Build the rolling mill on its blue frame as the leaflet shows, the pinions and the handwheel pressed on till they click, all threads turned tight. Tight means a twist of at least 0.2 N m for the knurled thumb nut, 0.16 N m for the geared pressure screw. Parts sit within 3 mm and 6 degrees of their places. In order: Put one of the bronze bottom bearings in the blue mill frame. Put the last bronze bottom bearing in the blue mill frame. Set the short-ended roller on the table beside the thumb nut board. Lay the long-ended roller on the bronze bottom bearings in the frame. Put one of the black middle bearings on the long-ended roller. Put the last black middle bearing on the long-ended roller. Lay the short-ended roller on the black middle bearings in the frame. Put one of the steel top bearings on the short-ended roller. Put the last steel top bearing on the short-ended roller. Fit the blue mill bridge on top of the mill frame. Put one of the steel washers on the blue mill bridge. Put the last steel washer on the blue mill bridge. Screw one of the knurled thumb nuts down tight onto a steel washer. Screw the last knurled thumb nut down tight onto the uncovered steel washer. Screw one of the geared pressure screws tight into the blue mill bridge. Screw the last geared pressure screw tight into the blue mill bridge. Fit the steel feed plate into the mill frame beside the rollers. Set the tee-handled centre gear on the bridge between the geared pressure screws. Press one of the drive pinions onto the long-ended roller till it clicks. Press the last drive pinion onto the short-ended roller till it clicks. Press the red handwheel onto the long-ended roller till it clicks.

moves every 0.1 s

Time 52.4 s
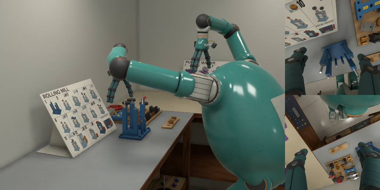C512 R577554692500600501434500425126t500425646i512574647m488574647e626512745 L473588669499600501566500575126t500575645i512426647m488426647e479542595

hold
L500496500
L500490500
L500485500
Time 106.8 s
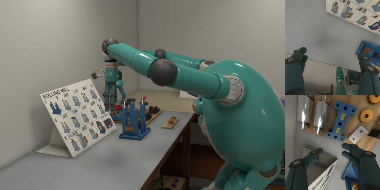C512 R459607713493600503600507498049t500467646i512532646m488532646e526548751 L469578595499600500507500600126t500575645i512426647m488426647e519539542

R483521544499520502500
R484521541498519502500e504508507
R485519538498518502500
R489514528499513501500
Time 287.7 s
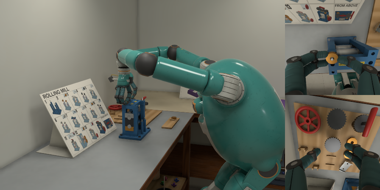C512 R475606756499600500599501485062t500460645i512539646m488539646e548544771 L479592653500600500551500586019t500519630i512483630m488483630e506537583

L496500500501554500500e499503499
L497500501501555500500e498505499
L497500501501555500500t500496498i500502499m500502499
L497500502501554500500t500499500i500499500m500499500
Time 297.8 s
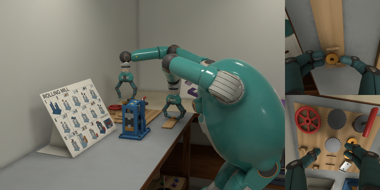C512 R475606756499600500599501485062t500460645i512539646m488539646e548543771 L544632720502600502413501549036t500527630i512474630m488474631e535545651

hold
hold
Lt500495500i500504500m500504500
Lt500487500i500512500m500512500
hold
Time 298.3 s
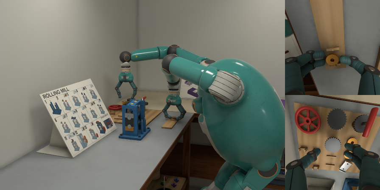C512 R475606756499600500599501485062t500460645i512539646m488539646e548543771 L544633720502600502413500549028t500523630i512477630m488477631e535545651

Lt500501499i500499500m500500499
Lt500500498i500500499m500501498
Lt500496495i500503497m500504496
Lt500491495i500507497m500508497
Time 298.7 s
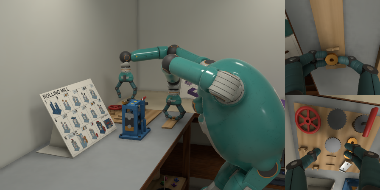C512 R475606756499600500599501485062t500460645i512539646m488539646e548543771 L544633720502600502413500549022t500520629i512481630m488481630e535545651

hold
Lt500493498i500506498m500507498
Li500506498m500507498
Lt500493498i500507498
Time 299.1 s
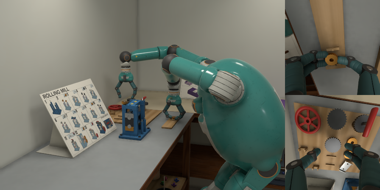C512 R475606756499600500599501485062t500460645i512539646m488539646e548543771 L544633720502600502413500549019t500518628i512482629m488482630e535545651

L500499500t500494498i500505499m500506498
L500493500500499500500t500495498i500504499m500505498
L498484499
L494476494500496500500
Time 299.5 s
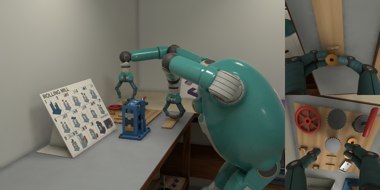C512 R475606756499600500599501485062t500460645i512539646m488539646e548543771 L544629720501600502413500549019t500518629i512483630m488482630e535543650

L488470487500493500500
L479468478500491500500
L472469471499490500500
L468470467499490500500
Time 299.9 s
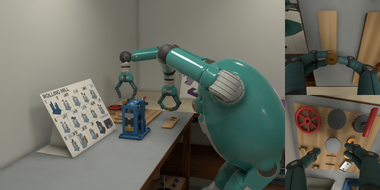C512 R475606756499600500599501485062t500460645i512539646m488539646e548543771 L535616711501600502407500537019t500518629i512483630m488482630e528531640

L468470467499490500500
L469470467499490500500i500505498m500506498
L469470467499490500500m500505498e490477465
L468471467499490500500e493479467
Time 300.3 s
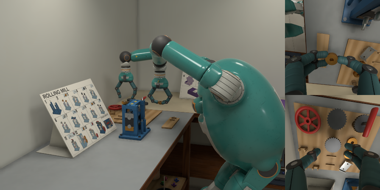C512 R475606756499600500599501485062t500460645i512539646m488539646e548543771 L522603696500600502402500522019t500518629i512483630m488482630e522521624

L468471468499490500500i500504498
L469470468499490500500
L468470467499490501500
L470474469499489500500
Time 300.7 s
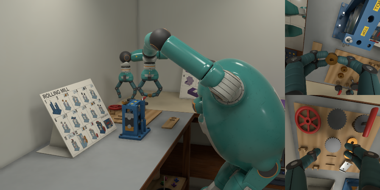C512 R475606756499600500599501485062t500460645i512539646m488539646e548543771 L508589681500600501400499507019t500518629i512483630m488482630e520514609

L473479472499489500500
L482494481499492500500
L491507491500495500500
L497509497
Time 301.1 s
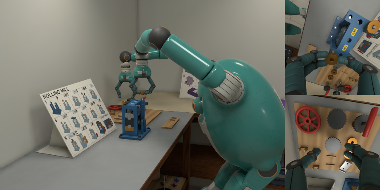C512 R475606756499600500599501485062t500460645i512539646m488539646e548543771 L500586673500600501400500494019t500518629i512483630m488482630e519513601

L499503499499499501500
hold
L501500501
hold
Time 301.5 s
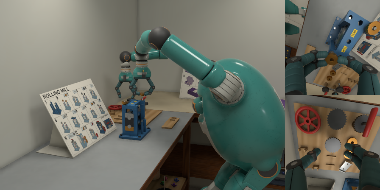C512 R475606756499600500599501485062t500460645i512539646m488539646e548543771 L500587672499600500400499493019t500518629i512483630m488482630e519513602

L500502501
L500504502
L500505502
L499505502
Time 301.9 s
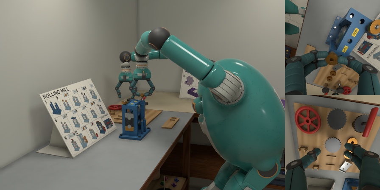C512 R475606756499600500599501485062t500460645i512539646m488539646e548543771 L500588673499600500400499493019t500518629i512483630m488482630e518513602

L500506501
L500506500
L500505500499500500500
L500505500
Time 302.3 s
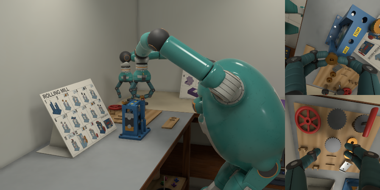C512 R475606756499600500599501485062t500460645i512539646m488539646e548543771 L500591673499600500400499493019t500518629i512483630m488482630e518514603

L500505500
L500505500
hold
L500500500t500493497i500505498m500506497
Lm500507497
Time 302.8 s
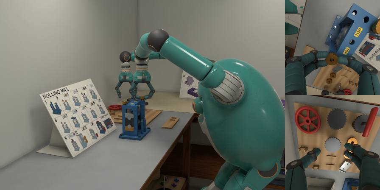C512 R475606756499600500599501485062t500460645i512539646m488539646e548543771 L500592673499600500400499493019t500519629i512483629m488483629e518515603

hold
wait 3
L500500500500524500500t500494497m500505498
L500500500500549500500t500495498i500504499
L500500500500557500500
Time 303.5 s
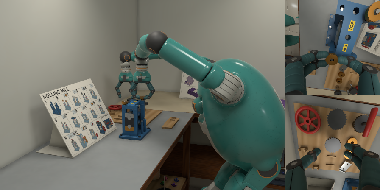C512 R475606756499600500599501485062t500460645i512539646m488539646e548543771 L500592673499600500404499529019t500519629i512483630m488483629e515518602

L500500500500557500500t500494497i500505498m500506498
L500500500500557499500t500493497e492513496
L500500499500557499500t500492496
L500500499500557500500
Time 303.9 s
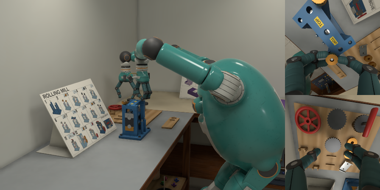C512 R475606756499600500599501485062t500460645i512539646m488539646e548543771 L500592674499600500460500592019t500519629i512483630m488483630e512524600

L500500499500558500500e494512497
L499500499500557500500
L499500499500557500500t500493496
L499500499500557500500e495511497
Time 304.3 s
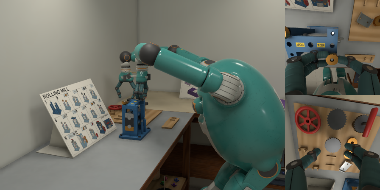C512 R475606756499600500599501485062t500460645i512539646m488539646e548544771 L500592674499600500544501590018t500519629i512483630m488483630e509529599

L499500499500557500500
L498500499500557500500e496509500
L498500500500557499500
L498500500500557499500
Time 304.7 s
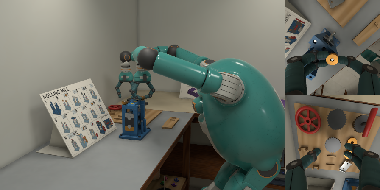C512 R475606756499600500599501485062t500460645i512539646m488539646e548543771 L500592673499600500597501524019t500519629i512484630m488484630e507534599

L498500500500558500500
L498500500500557500500e498507500
L498500500500557500500t500495497i500502499m500503498
L498500500500557500500t500498500i500501500m500501500
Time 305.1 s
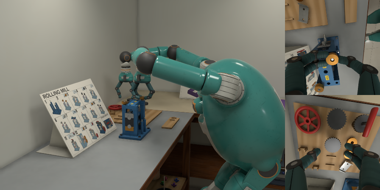C512 R475606756499600500599501485062t500460645i512539646m488539646e548544771 L500592673499600500581501442019t500520629i512484629m488484630e506538599

L499500501500554500500t500501500i500499500m500499500
L499500501500534499500t500502500i500498500m500498500
L499500500500508499500t500503500i500496500m500496500
L499500500500477500500e501492500
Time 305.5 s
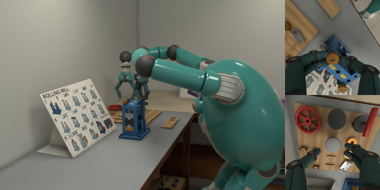C512 R475606756499600500599501485062t500460645i512539646m488539646e548543771 L500592673499600500543500410023t500522630i512482630m488482630e505541599

L500500500500454500500t500502499
L501500501500444500500
L500500500500442500500
L500500500500441501500t500499500m500499500
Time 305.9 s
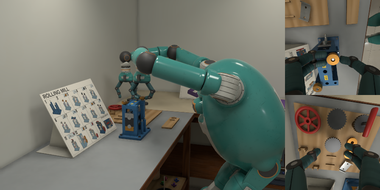C512 R475606756499600500599501485062t500460645i512539646m488539646e548543771 L500592673499600500590500456027t500524629i512479630m488480630e506537599

L500500500500441501500i500499500
L500500500500441500500e504488501
L500500500500441500500
L500499500500442500500
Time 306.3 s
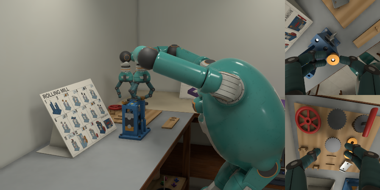C512 R475606756499600500599501485062t500460645i512539646m488539646e548543771 L500592673499600500585501552028t500523629i512479630m488479630e508532599

L500501500500442500500
L500499500500442501500e506486501
L500500500500442501500
L500500500500442500500
